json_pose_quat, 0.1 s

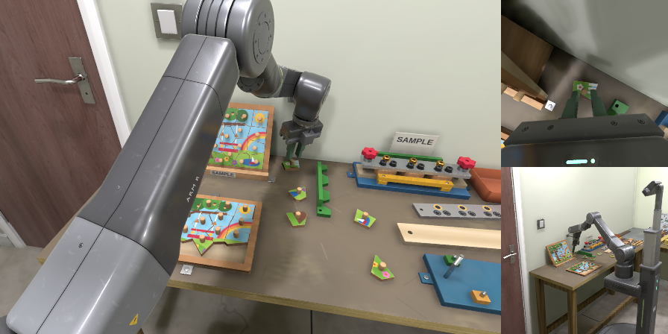R 753 -212 853, 17 11 -98, 55 -84 0, 23. Base. Camera 27 -186 1331, 79 12 -60, 16 -99 2
{"arm": {"position": [0.753, -0.212, 0.853], "rotation": [0.029, -0.953, -0.285, -0.099], "gripper": 0.023}, "base": [0.000, 0.000, 0.000]}

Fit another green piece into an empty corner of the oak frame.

{"arm": {"position": [0.752, -0.211, 0.849], "rotation": [0.033, -0.949, -0.297, -0.102]}}
